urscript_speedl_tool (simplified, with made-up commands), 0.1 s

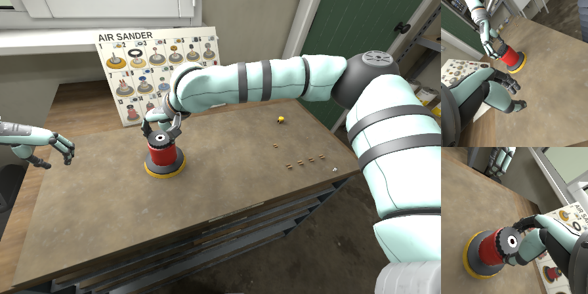R -130 359 346, -2 100 2, -91 -2 42, 51, tips 6 10 104, 23 72 105, 6 74 104. L -342 357 253, 0 100 0, -86 0 -51, 24, tips 13 -21 105, 20 -58 105, 6 -57 105. Base. Head -21 36. Camera 479, 6 74 67, 100 -8 0

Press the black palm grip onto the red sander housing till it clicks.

right: speedl(in_tool([0.000, 0.000, 0.000, 0.00, 0.00, 0.00]), a=5)
right: rq_move(141)
right: set_thumb([0.000, 0.000, 0.000])
right: set_index([0.000, 0.000, 0.000])
right: set_middle([0.000, 0.000, 0.000])
left: speedl(in_tool([0.000, 0.000, 0.000, 0.00, 0.00, 0.00]), a=5)
left: rq_move(181)
left: set_thumb([0.000, 0.000, 0.000])
left: set_index([0.000, 0.000, 0.000])
left: set_middle([0.000, 0.000, 0.000])
set_base([0.000, 0.000, 0.00])
set_head([0.00, 0.00])
